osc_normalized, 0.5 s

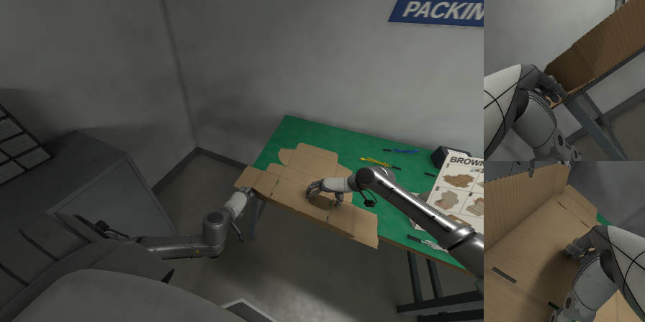R 653 -87 817, 1 2 -100, 0 100 2, 103, tips 9 -7 133, 25 112 135, 7 113 135, -11 113 131. L 493 203 800, 45 -1 -89, -89 3 -45, 85, tips 10 -1 134, 24 -102 136, 6 -103 135, -11 -103 132. Base. Head 27 45. Camera 125 38 1471, 63 32 -71, 45 -89 0

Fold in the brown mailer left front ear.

[0.000, 0.000, 0.000, 0.000, 0.000, 0.000, -0.71, 0.000, 0.000, 0.000, 0.000, 0.000, 0.000, 0.000, 0.000, 0.000, 0.000, 0.000, 0.000, 0.301, -0.207, 0.117, 0.004, 0.087, 0.000, 0.05, 0.016, -0.106, 0.002, 0.002, 0.090, 0.003, -0.001, 0.109, 0.001, 0.000, 0.110, 0.000, 0.000, 0.000, 0.000, 0.000, 0.000]
